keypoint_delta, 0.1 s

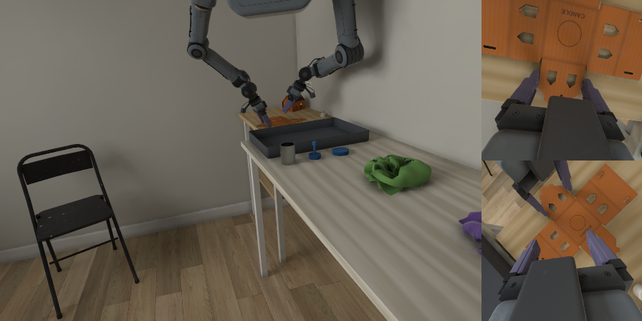R 221 347 1728, -49 85 20, 37 0 93, 94. L 101 422 1769, 38 92 9, 23 0 -97, 86. Base. Camera 442, -4 34 94, 99 10 0

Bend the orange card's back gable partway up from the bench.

R500501500 L489500510486500488519500484
